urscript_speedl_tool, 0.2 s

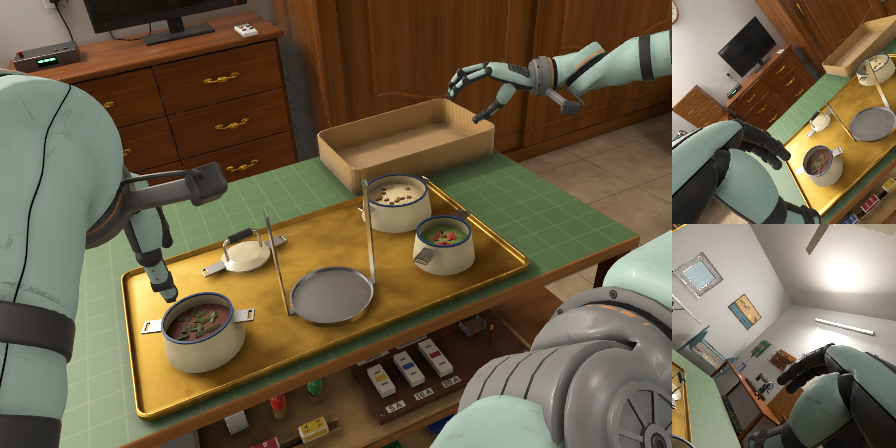R 188 367 877, -76 65 7, -65 -76 6, 52, tips 13 7 105, 18 71 106, 4 71 105. L -176 257 348, 5 99 15, 34 12 -93, 52, tips 13 -7 105, 18 -71 106, 3 -71 105. Camera 600, -6 56 83, 99 11 0

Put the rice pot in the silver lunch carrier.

speedl(in_tool([0.011, -0.029, 0.118, 0.13, -0.01, -0.02]), a=5) # right
rq_move(158) # right
set_thumb([0.000, 0.034, 0.000]) # right
set_index([0.000, -0.034, 0.000]) # right
set_middle([0.000, -0.035, 0.000]) # right
speedl(in_tool([0.103, -0.116, -0.015, 0.32, 0.33, 0.42]), a=5) # left
rq_move(157) # left
set_thumb([0.000, -0.034, 0.000]) # left
set_index([0.000, 0.031, 0.000]) # left
set_middle([0.000, 0.035, 0.000]) # left
